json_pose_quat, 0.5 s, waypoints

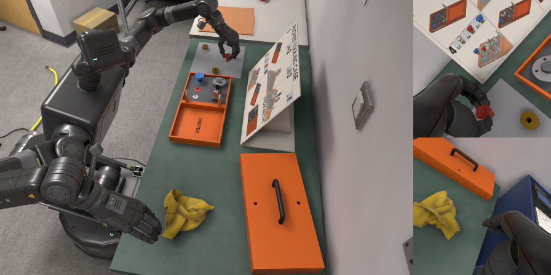R 389 -403 150, 0 0 -100, 100 0 0, 96, tips 15 -12 123, 21 106 124, 4 106 125, -13 107 122, -28 104 102. L 521 445 65, 0 0 -100, -96 26 0, 15, tips 15 -32 124, 24 -61 125, 6 -62 125, -10 -41 57, -21 -41 52. Base. Camera 614 -693 862, -10 64 -77, 99 16 0
{"right": {"position": [0.389, -0.403, 0.150], "rotation": [0.001, -0.707, -0.707, 0.001], "gripper": 0.096, "thumb": [0.015, -0.012, 0.123], "index": [0.021, 0.106, 0.124], "middle": [0.004, 0.106, 0.125], "ring": [-0.013, 0.107, 0.122], "little": [-0.028, 0.104, 0.102]}, "left": {"position": [0.521, 0.445, 0.065], "rotation": [0.000, -0.607, 0.795, -0.002], "gripper": 0.015, "thumb": [0.015, -0.032, 0.124], "index": [0.024, -0.061, 0.125], "middle": [0.006, -0.062, 0.125], "ring": [-0.010, -0.041, 0.057], "little": [-0.021, -0.041, 0.052]}, "base": [0.000, 0.000, 0.000]}

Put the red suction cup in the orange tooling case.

{"right": {"position": [0.388, -0.404, 0.149], "rotation": [0.001, -0.707, -0.707, 0.000]}, "left": {"position": [0.471, 0.355, 0.102], "rotation": [-0.001, -0.609, 0.793, 0.001], "gripper": 0.001, "thumb": [0.016, -0.045, 0.120], "index": [0.022, -0.055, 0.123], "middle": [0.006, -0.056, 0.122], "ring": [-0.010, -0.043, 0.056], "little": [-0.022, -0.042, 0.051]}}
